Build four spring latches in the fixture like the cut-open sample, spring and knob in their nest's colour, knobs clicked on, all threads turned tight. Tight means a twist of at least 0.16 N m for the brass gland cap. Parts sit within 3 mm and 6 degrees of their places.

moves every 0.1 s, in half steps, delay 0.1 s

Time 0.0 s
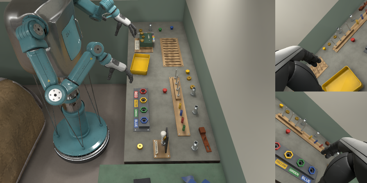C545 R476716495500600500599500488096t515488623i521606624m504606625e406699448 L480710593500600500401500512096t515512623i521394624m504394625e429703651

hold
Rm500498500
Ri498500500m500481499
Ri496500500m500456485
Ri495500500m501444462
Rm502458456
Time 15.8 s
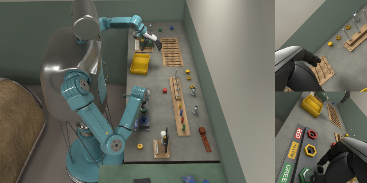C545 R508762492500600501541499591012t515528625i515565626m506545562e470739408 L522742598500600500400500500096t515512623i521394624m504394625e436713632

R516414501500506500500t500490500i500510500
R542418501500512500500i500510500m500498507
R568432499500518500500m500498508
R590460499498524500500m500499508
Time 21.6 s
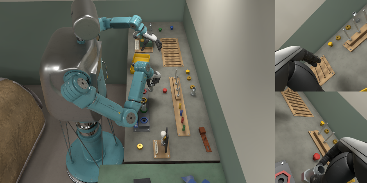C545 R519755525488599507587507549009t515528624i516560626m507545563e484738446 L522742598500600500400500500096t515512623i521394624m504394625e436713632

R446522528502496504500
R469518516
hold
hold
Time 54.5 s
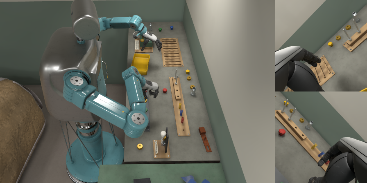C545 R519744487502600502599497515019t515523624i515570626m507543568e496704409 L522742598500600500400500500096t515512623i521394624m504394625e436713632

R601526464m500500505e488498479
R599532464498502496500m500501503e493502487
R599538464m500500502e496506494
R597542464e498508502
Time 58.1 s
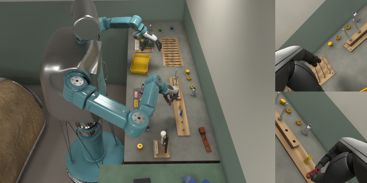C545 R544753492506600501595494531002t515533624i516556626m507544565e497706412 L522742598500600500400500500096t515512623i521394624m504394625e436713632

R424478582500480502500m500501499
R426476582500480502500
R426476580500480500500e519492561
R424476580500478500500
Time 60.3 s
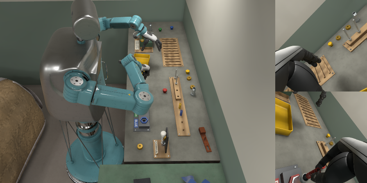C545 R508749531503600501579497561003t515533624i516556626m507546562e503707443 L522742598500600500400500500096t515512623i521394624m504394625e436713632

hold
R500500500
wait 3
R500500502
R500504502
R500508500
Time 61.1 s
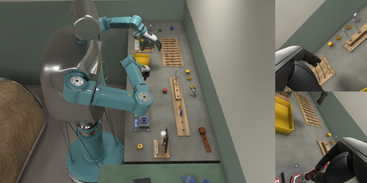C545 R508751531503600501579497561003t515533624i516556626m507546562e503708443 L522742598500600500400500500096t515512623i521394624m504394625e436713632

R500510500
R500510500
R500510500
R500510500
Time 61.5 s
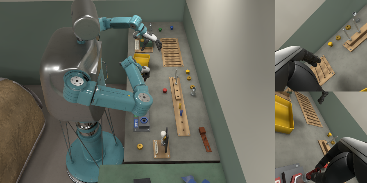C545 R508753531503600501579497561003t515533624i516556626m507546562e503709443 L522742598500600500400500500096t515512623i521394624m504394625e436713632

R502510500
R500510500
R500510500
R500510500
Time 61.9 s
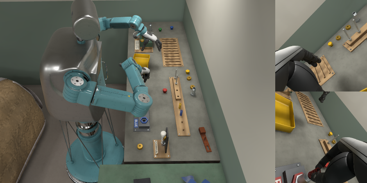C545 R508755531503600501579497561003t515533624i516556626m507546562e502710443 L522742598500600500400500500096t515512623i521394624m504394625e436713632

R500512500
R500512500
R500508500
hold
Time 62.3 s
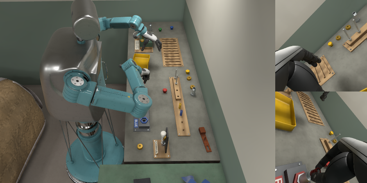C545 R508757531503600501579497561003t515533624i516556626m507546562e502712443 L522742598500600500400500500096t515512623i521394624m504394625e436713632

hold
hold
Li499500500m500507500
Li497500500m500533494
Li495500500m501556473
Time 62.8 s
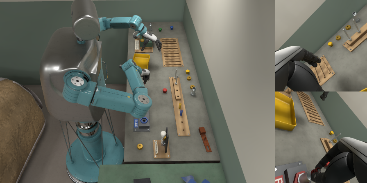C545 R508758531503600501579497561003t515533624i516556626m507546562e502712443 L522742598500600500400500500096t515512623i520394624m504405625e436713632

Li495500500m502551457
Lm503529460
hold
Lm500503491
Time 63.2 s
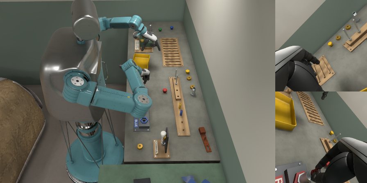C545 R508758531503600501579497561003t515533624i516556626m507546562e502712443 L522742598500600500400500500072t515512623i515395624m506456582e436713632

Lm500500494
Lm500500496
hold
hold
hold
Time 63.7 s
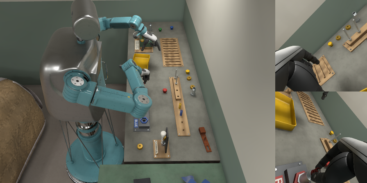C545 R508758531503600501579497561003t515533624i516556626m507546562e502712443 L522742598500600500400500500072t515512623i515395624m506457575e436713632

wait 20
R500500500500502500500t501508498i501493498 L515502485t500497501i500509502
R500500500500504500500t500502499i500498499 L532506467t500491502i500514502
Rt500499500i500501500 L550508450t500489501i500516501
R500498500t500498500i500501500 L563510437t500489501i500512500
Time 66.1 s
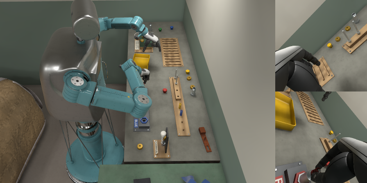C545 R508757531503600501580497560004t515533624i516557626m507546562e502712443 L525743595500600500400500500065t515509624i515403625m506457575e441713632

R500478500t500498500i500502500 L572510426t500490500i500511500
R502456498t500498500i499502500e510470501 L576512420t500490500i500512500
R507434483500502500500t500495500i499508500m500500502 L576510418t500490500i500510500
R511422463500506500500t500494500i499510500m500500504 L576510420t500490500i500505500
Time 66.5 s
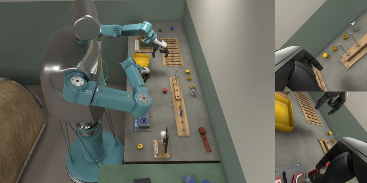C545 R508753531503600501580497559007t515530624i516559626m507546562e502710444 L539745580499600500400499500043t515496625i515418626m506457575e460723621

R519430434500510502500t500496500m500499505 L576512422t500491500i500502500
R525448412500514502500m499498508 L576512422t500498499i500505499
R530468397500516502500m499499505e493478406 L576512422t501485498i502519496m500500497
R532482391498516502500m499501504e484482401 L576512422t500499500i500499500m500500499
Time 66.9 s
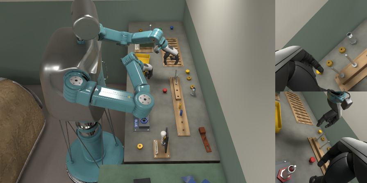C545 R512739519503600501584497554016t515525624i515568626m507544568e504703433 L555747564499600500400499500030t515485625i515425625m506457575e477727604

R534490391498518500500m500500502e474486400 L576512422t500494499i500501500
R532494391500518500500m500500503e464490401 L576514422t499503501i499490502m500500502
R532496391500516502500m500500502 L574518424
R531496389498516502500m500500502 L572524426
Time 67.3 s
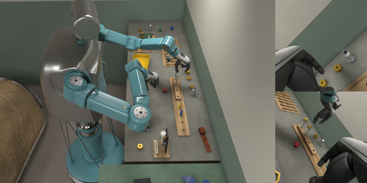C545 R518736496503600501590497543017t515525624i515569626m506544572e499700412 L571750547499600500400499500022t516480624i516429625m506457574e490724587

R534496391498518502500 L571532430t500501500
R532496391500518500500 L561540437i500499500
R532496391500516500500 L541544459
R531496389500516502500e432478431 L522540478
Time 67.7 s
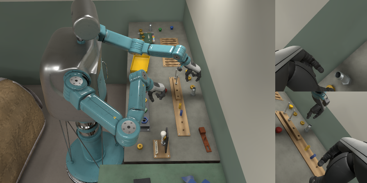C545 R526735471502600501595498530017t515525624i515569626m506544574e483697389 L586757531499600501400499500027t515482625i515425626m506457575e499717565

R534494391498518502500e435474439 L510528495
R532494391498518500500
R532496391500518500500
R532498391500516500500
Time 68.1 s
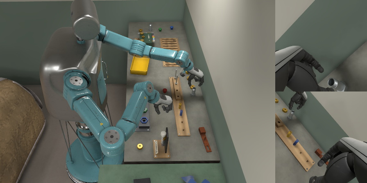C545 R531734450501600500598499520017t515525624i515569626m506544574e473693380 L588761529500600500400500500027t515482625i515424626m506457575e499717563

R534500391500516500500 L500500500
R532506391498516502500
R530516397498516502500
R527524408500516500500
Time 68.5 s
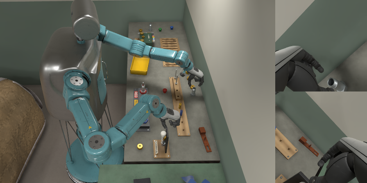C545 R538735428500600500600500508017t515525624i515569626m506544574e462691374 L588761529500600500400500500027t515482625i515424626m506457575e499717563

R519532434
R511534463500506500500
R505524486
hold
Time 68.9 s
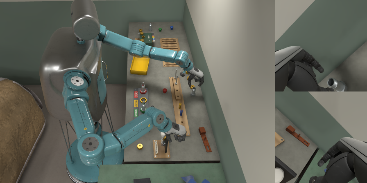C545 R542741413499600501600501501017t515525624i515569626m506544574e457691372 L588761529500600500400500500027t515482625i515424626m506457575e499717563

hold
hold
R500500500 L500514500t500494500i500506500
L500526498
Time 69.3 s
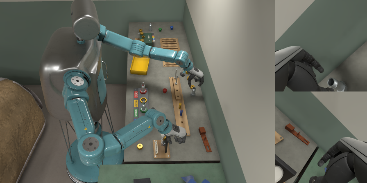C545 R542742413499600500600501500017t515525624i515569626m506544574e457691372 L588761529500600500400500500027t515482625i515424626m506457575e499717563

L500534498i500506500
L500534498t500495500i500506500
L500534500t500496500i500506500
L500528500t500495500i500506500
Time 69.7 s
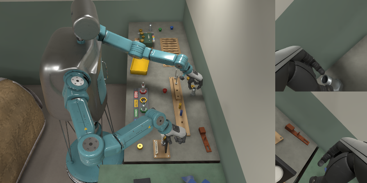C545 R542742413499600500600501500017t515525624i515569626m506544574e457691372 L588768529500600500400500500016t515475625i516432626m506457575e498718562

L500518500t500495500i500506500
Lt500495500i500506500
Lt500500499i500503499
Lt500494498i501508497m500500499
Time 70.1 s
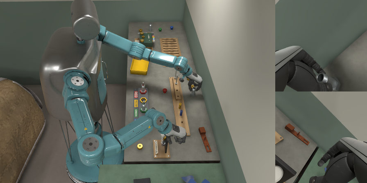C545 R542742413499600500600501500017t515525624i515569626m506544574e457691372 L588771529500600500400500500010t515471625i515437626m506457575e498719561

Lt501488496i502513495m500500497
Lt501483495i502516495
Lm500500497
Lt501486496i502512496m500500497
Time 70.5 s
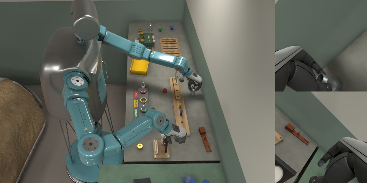C545 R542742413499600500600501500017t515525624i515569626m506544574e457691372 L588771529500600500400500500008t515471624i515439625m506456572e498719561

Lt500491498i501507498m500500497
L498488498t501493498i501506498m500500497
L494468496500502500500m500500497
L477452482500510500500m500500497
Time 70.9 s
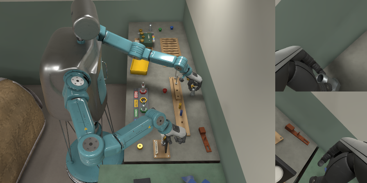C545 R542742413499600500600501500017t515525624i515569626m506544574e457691372 L588770529500600500400500500009t515471624i515438625m507456569e498719561

L449448462500520502500m500500497
L423456444502528504500t500491498i501508497m500500497
L411468435502534506500t501490498i502510497m500500497
L406478431503536508500t501488497i502511496m500499498e485522515
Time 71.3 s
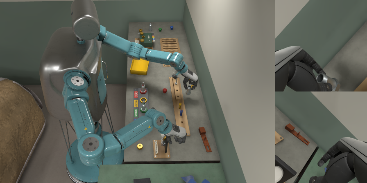C545 R542742413499600500600501500017t515525624i515569626m506544574e457691372 L576760520499600501401499515009t515471624i515438625m507456565e495723566

L406482429501536508500t501487496i502513496
L406484429501536508500t501485496i502514496m500499499
L404486429500536506500i502515495
L404488429500536506500
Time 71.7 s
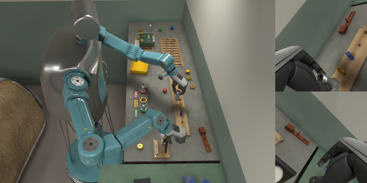C545 R542742413499600500600501500017t515525624i515569626m506544574e457691372 L557757506495600503408494540009t515470624i516438625m507455563e492728568

L406488429501536508500
L406486429501536508500
L406486429501536508500
L406488431499536508500
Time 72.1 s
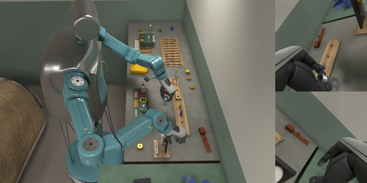C545 R542742413499600500600501500017t515525624i515569626m506544574e457691372 L537754492492600505422491561009t515470624i515439625m507455563e490731565

L406492431499534508500
L408500431499534508500
L410510433499532508500e493504466
L428522448498528506500e501496484
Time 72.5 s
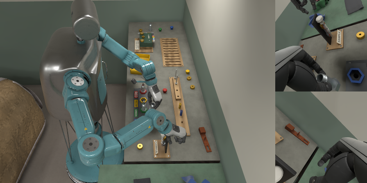C545 R542742413499600500600501500017t515525624i515569626m506544574e457691372 L517754478488599507440487579009t515470624i515439625m507455563e488733557

L455532467498518504500e502498498
L481528485498508502500e498504502
L494516494e496504502
hold
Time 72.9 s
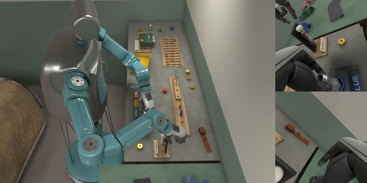C545 R542742413499600500600501500017t515525624i515569626m506544574e457692372 L509759472487599508449487585009t515470624i515439625m507455563e488733555

hold
hold
hold
L498506498
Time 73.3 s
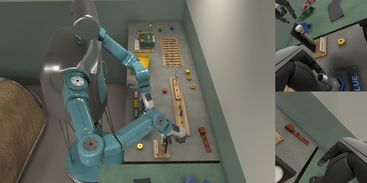C545 R542742413499600500600501500017t515525624i515569626m506544574e457691372 L509759472487599507449487585009t515470624i515439625m507455563e488733555

L498512496
L500514496500498500500
L504510496
L506508496
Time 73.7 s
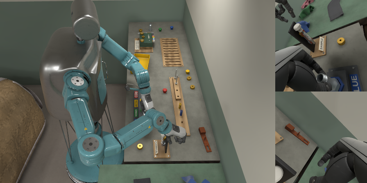C545 R542742413499600500600501500017t515525624i515569626m506544574e457691372 L509762471487599507449487585009t515470624i515439625m507455563e487734555

L504508498
L500508500496500494500
L494508504493500489500
L491508507491500485500
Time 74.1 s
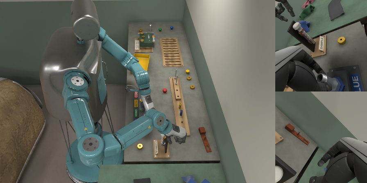C545 R542742413499600500600501500017t515525624i515569626m506544574e457691372 L509763471489599506448490585009t515470624i515439625m507455563e487734555

L488506505491500485500
L490506505493500489500
L494504502495500492500
L498504502498500496500
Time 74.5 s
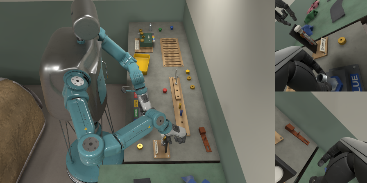C545 R542742413499600500600501500017t515525624i515569626m506544574e457691372 L507765472499600500448499585009t515470624i515439625m507455563e484738560

L498500500
hold
L500500500
hold
Lt501492498i501507498
L500502500500498500500t499500500i500501500
L500502500500496500500t500501500i500499500
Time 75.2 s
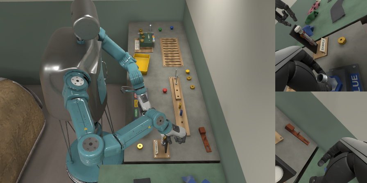C545 R542742413499600500600501500017t515525624i515569626m506544574e457691372 L507765472500600499448500585009t515471624i515438625m507455563e483739561

Lt500501500i500499500
L500490500t500502500i500498500
L500468500t500502500i500498500
L502440504
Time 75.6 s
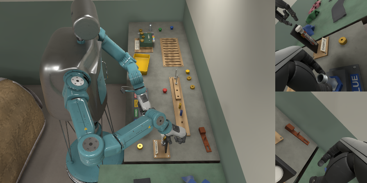C545 R542742413499600500600501500017t515525624i515569626m506544574e457691372 L507764472500600499446500584013t515473624i515436626m507455563e483739561

L507416509500498500500i500498500m500500502
L518408525500494498500i500498500m500501505
L534416546500488498500m500503506
L547436566500480498500m500500505e527470538
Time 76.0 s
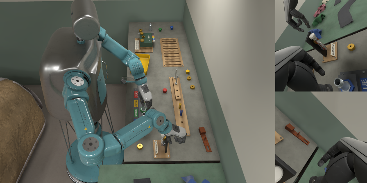C545 R542742413500600500600500500017t515525624i515569626m506544574e457691372 L510747475501600499444501583014t515474624i515434626m507456566e488734559

L557460582500476498500m499500504e527464566
L563482587500476498500m499499504e516472577
L565496591500476498500m500500502e498486576
L565504591500474496500m500500502
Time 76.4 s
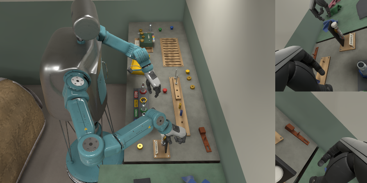C545 R542742413499600500600501500017t515525624i515569626m506544574e457691372 L522740492502600499431503572015t515474624i515433626m506456571e493727571

L565508591498474496500m500500502
L565512591498474498500e476510554
L563512591500474498500m500500502
L563512589500474496500
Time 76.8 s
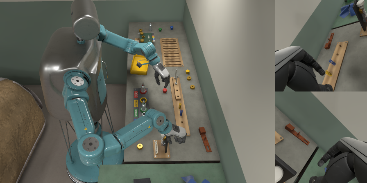C545 R542742413499600500600501500017t515525624i515569626m506544574e457691372 L536741511504600498419505558014t515474624i515433626m506457573e489727584

L565510591498474496500
L565512591498476496500
L565514591498476496500
L563516587500476496500
